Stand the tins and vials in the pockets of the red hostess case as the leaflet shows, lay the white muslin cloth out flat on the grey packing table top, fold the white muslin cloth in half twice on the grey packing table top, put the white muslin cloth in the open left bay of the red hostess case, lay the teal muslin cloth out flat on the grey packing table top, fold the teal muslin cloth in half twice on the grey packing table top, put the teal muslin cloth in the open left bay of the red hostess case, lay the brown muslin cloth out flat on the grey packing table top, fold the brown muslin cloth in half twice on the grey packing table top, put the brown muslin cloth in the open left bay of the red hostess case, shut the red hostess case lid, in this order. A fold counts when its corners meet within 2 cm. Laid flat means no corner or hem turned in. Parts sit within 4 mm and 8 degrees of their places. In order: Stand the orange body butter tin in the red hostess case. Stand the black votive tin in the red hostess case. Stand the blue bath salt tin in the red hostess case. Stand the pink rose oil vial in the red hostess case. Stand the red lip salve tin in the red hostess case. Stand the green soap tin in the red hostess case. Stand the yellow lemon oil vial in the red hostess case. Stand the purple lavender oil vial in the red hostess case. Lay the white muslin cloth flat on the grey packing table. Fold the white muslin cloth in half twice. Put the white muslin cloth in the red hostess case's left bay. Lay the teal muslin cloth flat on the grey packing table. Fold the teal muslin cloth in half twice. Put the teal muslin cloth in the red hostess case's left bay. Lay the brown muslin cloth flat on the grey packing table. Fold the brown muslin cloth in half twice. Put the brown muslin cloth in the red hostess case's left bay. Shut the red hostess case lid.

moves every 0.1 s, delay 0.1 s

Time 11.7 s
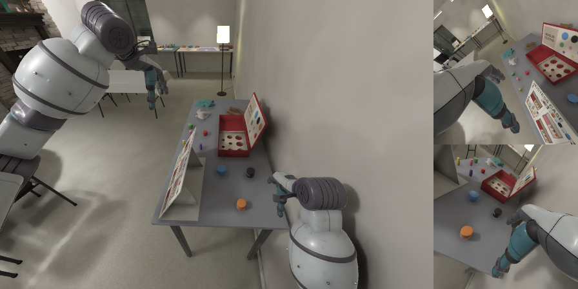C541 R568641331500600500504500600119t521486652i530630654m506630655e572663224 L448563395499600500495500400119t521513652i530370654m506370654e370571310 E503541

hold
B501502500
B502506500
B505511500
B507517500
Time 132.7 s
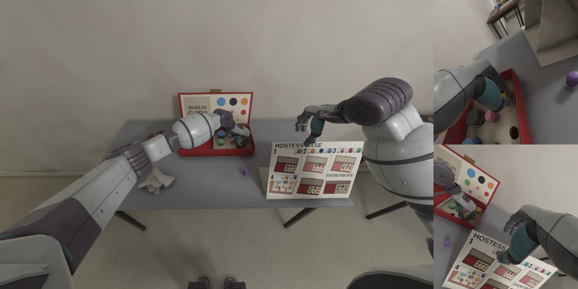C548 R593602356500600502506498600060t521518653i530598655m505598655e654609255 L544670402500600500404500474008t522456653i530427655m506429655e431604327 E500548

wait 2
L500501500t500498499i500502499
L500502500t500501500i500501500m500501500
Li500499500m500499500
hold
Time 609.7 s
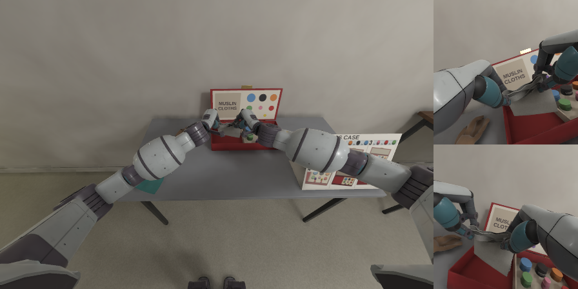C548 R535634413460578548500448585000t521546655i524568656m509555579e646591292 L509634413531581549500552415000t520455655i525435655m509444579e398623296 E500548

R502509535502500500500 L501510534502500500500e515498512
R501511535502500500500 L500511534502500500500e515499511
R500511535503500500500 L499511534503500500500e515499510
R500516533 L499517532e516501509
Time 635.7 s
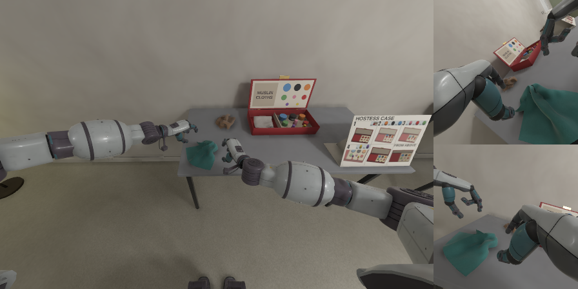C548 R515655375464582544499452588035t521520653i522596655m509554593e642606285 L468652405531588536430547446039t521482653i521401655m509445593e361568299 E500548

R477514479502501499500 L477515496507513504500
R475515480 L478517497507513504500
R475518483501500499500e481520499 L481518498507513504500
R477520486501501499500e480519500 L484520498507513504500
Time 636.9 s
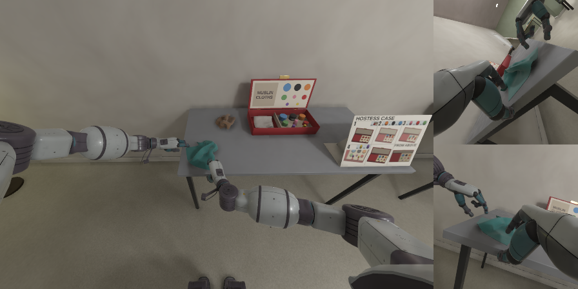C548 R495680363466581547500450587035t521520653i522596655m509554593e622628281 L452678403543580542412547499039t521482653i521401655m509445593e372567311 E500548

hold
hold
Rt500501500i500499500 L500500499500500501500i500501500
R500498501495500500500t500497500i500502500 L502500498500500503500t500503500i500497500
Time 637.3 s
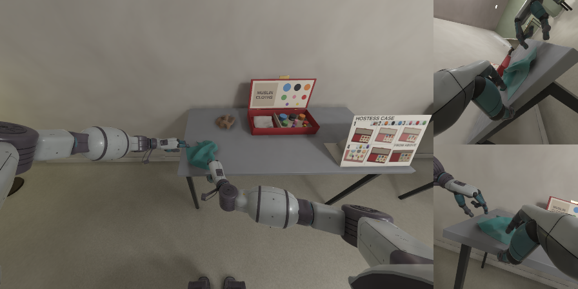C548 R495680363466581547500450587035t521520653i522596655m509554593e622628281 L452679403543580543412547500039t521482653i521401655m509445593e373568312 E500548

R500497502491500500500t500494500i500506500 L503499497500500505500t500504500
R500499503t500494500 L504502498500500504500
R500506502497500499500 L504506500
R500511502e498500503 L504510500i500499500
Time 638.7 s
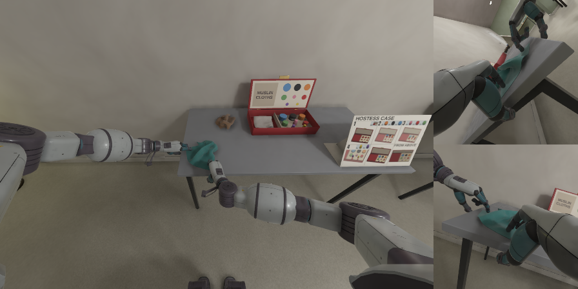C548 R495686364466585540500458591044t521514653i522603655m509554593e621628283 L454685403538582543409542500044t521486653i521398655m509445593e375570313 E500548

R498502498 L498501498
R496502496 L496501496
R493501492 L493501493
R490501490i501497500 L491500491
R488501489i501497501e493505500 L489500489
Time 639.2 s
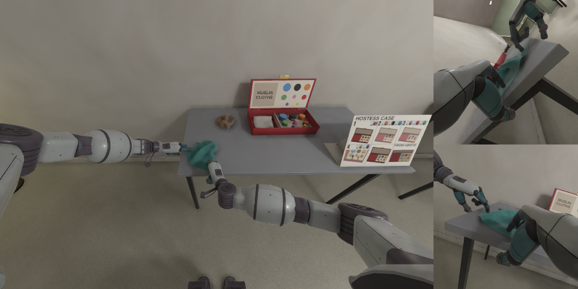C548 R493686363466585540500458591045t521514653i521604654m509554593e620629282 L452685401538582543409542500044t521486653i521398655m509445593e373570311 E500548

R486501487i501496501e492505501 L487500488
R486501487 L487501487
R486501487i500495500 L487501487
R487501487 L487500488
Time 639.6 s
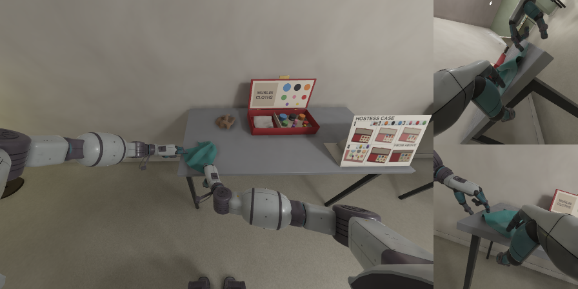C548 R489686358466585540500457590045t521514653i521604655m509554593e616631282 L448685396538582543409542500044t521486653i521398655m509445593e369569307 E500548

R487502488i500495500 L489500489
R489502490 L490500491
R492502492 L493501493
Ri501495500 L496500496
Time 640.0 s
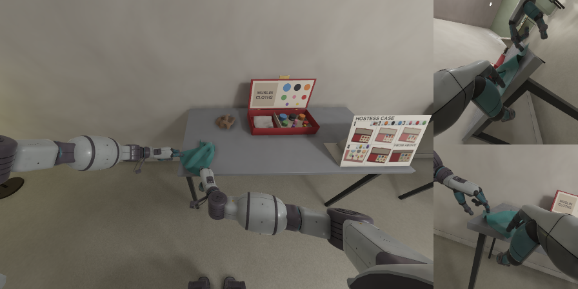C548 R483686353466585540500457590044t521514653i521603655m509554593e613635280 L442685391538582543410543500045t521486653i521397655m509445593e365568303 E500548

R498502498 L499500499
hold
Ri500495500
hold
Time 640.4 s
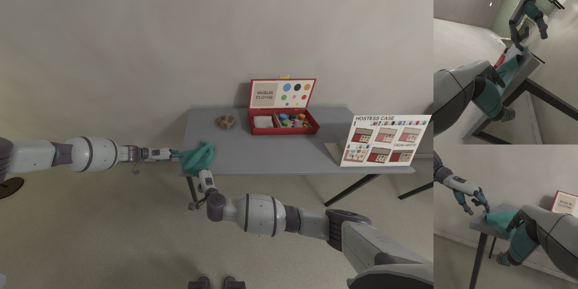C548 R482686352466585540500457590044t521514653i522602655m509554593e612635280 L441685390538582543410543500045t521486653i521397655m509445593e364568302 E500548

R499502500
hold
Rt500501500i500496500 Lt500499500
R499502501502499501500t500504500i500499500e500499502 L500500500500500498500t500495500i500504500
R499501502505499501500t500508500 L501500500500500496500t500492500i500507500
R500500503508500500500t500510500i500501500 L502500500501499492500t500490500i501510500e503510499
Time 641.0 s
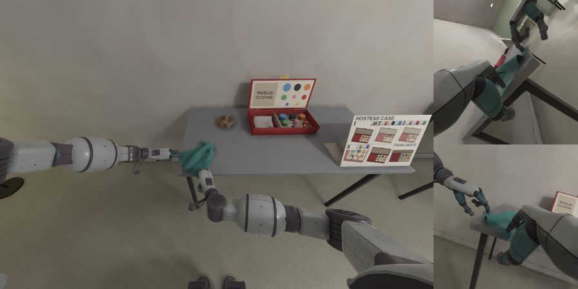C548 R482686352466584542500455589042t521516653i521602654m509554593e612635280 L441685389540581543410544500041t521484653i521399655m509445593e364569302 E500548

R500499503511500501500t500511500 L502499502501499488500t500489500i501511500
R499499503514499501500t500510500 L502499502501499487500t500490500i501511500
R500500503515499501500t500498500i500497500 L503501501502499487500t500492500i501506500
R499499503515499501500t500500499i500492500m500500498 L503501502502499486500t500498500i501505500
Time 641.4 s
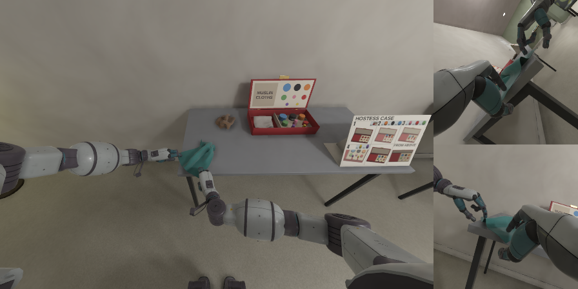C548 R482686354465577554500443582031t521527653i521603654m509554593e612637277 L443685390551575543417556499024t521473653i522411655m509445592e365574302 E500548

R500501503515500501500t500499500i500498500m499500500e495506496 L503502503501500486500t500502500i500502500
R500503504515500501500t500503500i500497500m499500500 L504503504501499486500t500498499i500506499m500500499
R500503504514499501500i500496500m500500501 L504504504502499486500t500498500i500501500m500500501
R500501504514499501500t500503500i501492500 L504503505502499487500t500497500i500503500m500501500
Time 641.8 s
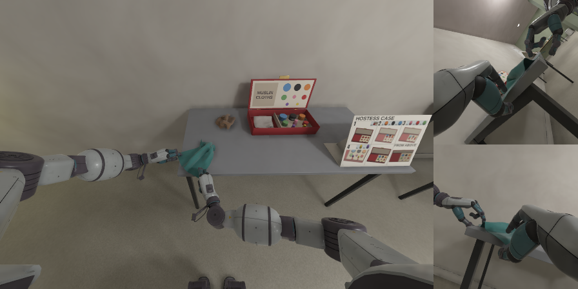C548 R482686356464561570500425566028t521527653i521598655m508554593e610640274 L445685391565561545432574499018t521470653i523417655m509445592e370584301 E500548

R500501503513499501500t500503500i501490500 L504502505501499488500t500500501i500498500m500500501
R499502502510499501500t500503500i501494500 L504502503501499490500i500499500
R499502502507499501500i500495500 L503502503501499493500
R500501502504500500500t500499500i500499500 L501501502501499496500
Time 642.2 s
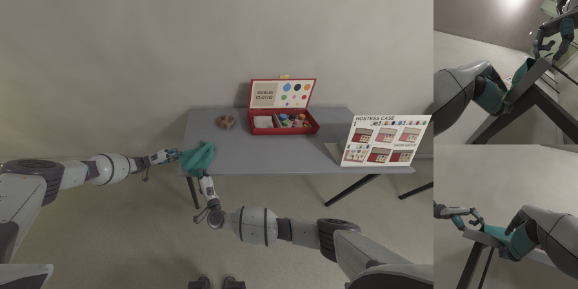C548 R482686358462548579500415552020t521531653i522588655m508554593e607641274 L447685393574549547445583500018t521469654i523416655m509445593e376594302 E500548

R500500501502500500500t500503499i500495499m500500499
Rt500501500i500499500m500501500 Lt500499499
Ri500499500m500501500
Rt500498501i500502501m500500501 Lt500498500i500501500
R500499500t500502500i500498500 L501499500t500496500i500504500
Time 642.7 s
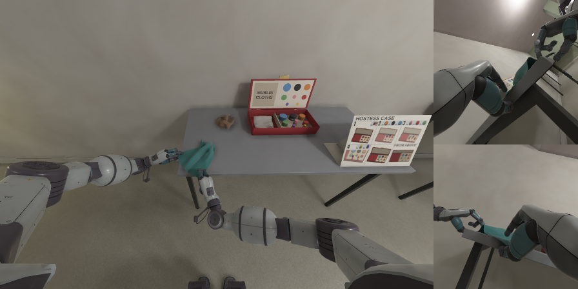C548 R482685358462546580500413550018t521532653i523586654m509555592e606641275 L447685394575547547447585500017t521468653i523416655m509445593e378597302 E500548

R500497500t500505500i500496500 L501497501t500496500i500505500
R501496499i500495500 L500496501t500495500i500505500
R501496498t500504500i501495500 L498496500t500496500i501505500
R500497497t500504500i501495500 L498497499t500496500i501505500
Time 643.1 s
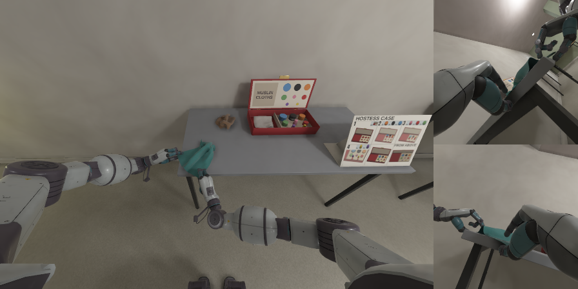C548 R482684358462546580500413550013t522535653i523583655m509554593e606641275 L447684394575547548447585500011t521464653i523420655m509445593e377596302 E500548

R500497498i501495500 L498497500t500496500i501505500
R500498498t500504500i500495500 L498497500t500496500i501505500
R500497499t500504500i500495500 L498497500t500496500i500505500
Rt499504500i500495500 L499497500t500496500i500505500
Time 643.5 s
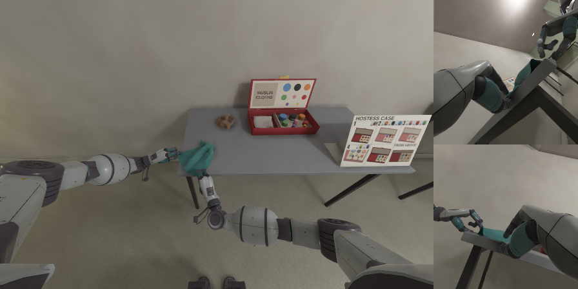C548 R482683357462546580500413550006t522539653i524577655m509554593e607641274 L447682394575547547447585500003t522459653i524426655m509445593e376595302 E500548

R500498500t500504500i501495500 Lt499496500i500505500
R500498499t500504500i501495500 L499498500t500495500i501505500
Rt500504500i501495500 L499498500t500495500i501505500
R500499499t500504500i501495500 Lt500495500i501505499
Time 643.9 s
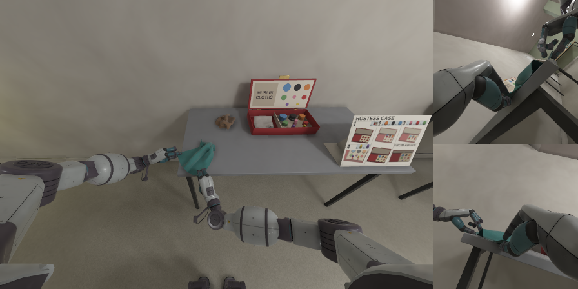C548 R482682357462546580500413550000t522544653i524571655m509554593e607641274 L446681394575547547447585500000t521454653i525432655m509445593e375594302 E500548

Rt500504500i501495500e500498503 Lt500494500i501506499
R500500500t500505500i500495499 Lt500493499
Rt500506500i500494499 Lt501493498i501507498m500500499
Rt500507499 L500500500t501487496i501512496m500500496
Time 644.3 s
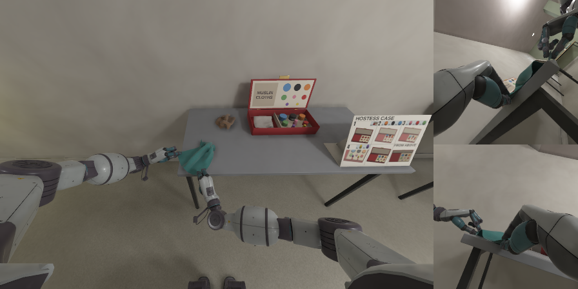C548 R482682357462546580500413550000t521547654i525567656m509554593e607640275 L446681394575547548447585500000t521453655i525433656m509445593e375594302 E500548

Rt500506498i501493498m500500499 Lt502483494i502516494
Rt501511496i502488496m500500496 Lm500500496
Rt502515495i503484495 Lt502482495i503515495m500500496
Rm500500496 Lm500500496
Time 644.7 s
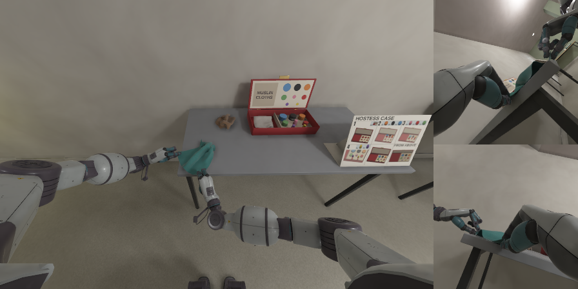C548 R482682357462546580500413550000t521548654i525567656m509554592e607640275 L446681394575547547447585500000t521454654i525436655m509445589e375594302 E500548

Rm500500496 Lm500500496
Rt501516495i502485495m500500496 Lt502482494m500500496
Rm500500496 Lm500500496
R500497500499501500500m500500496 L500497500m500500496
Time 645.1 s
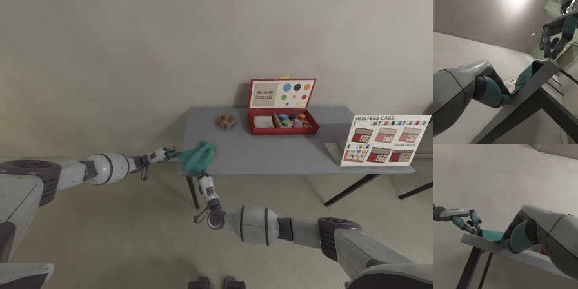C548 R482682357462546580500413550000t522547654i526565655m509554586e607640275 L446681394575547547447585500000t521453655i527436655m509445584e375594302 E500548

R500492500m500500496 L500492500499501501500m500500497e496490503
R500486501498501499500m500500496 L501484500499501502500m500499497e491482502
R501482502497501499500 L502479501499501503500
R503478503496501499500m500501498 L502476499498499504500
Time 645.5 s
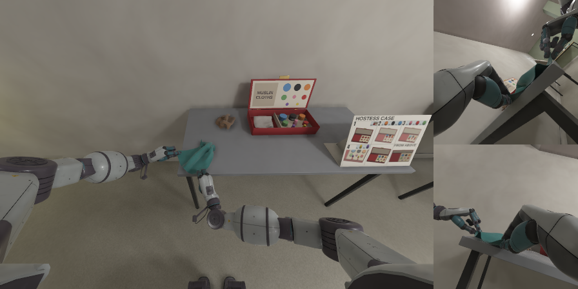C548 R482679357463548580500414551000t521547654i525565655m509555581e608640275 L446677394574548547446584500000t521453655i527436655m509445579e373590302 E500548

R506476504495500500500m500501498 L504473497497497505500
R510474507495500500500e517488506 L505473497496494505500
R513477508494500500500e519486508 L507477496496493504500
R514481508494499501500 L507484496496493503500
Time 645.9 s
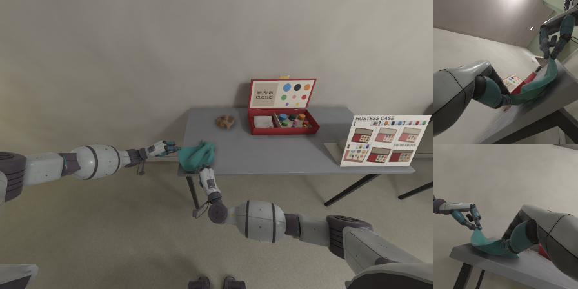C548 R485669359464553577500418557000t521547654i525565655m509556579e614637276 L448667394568555548440580494000t521453655i527436655m509444578e364579298 E500548

R513485508495499501500 L505489497497494502500
R510489507497500500500 L503492498498495502500
R506494504497500500500 L502495498498497501500
R504497502 L501498498
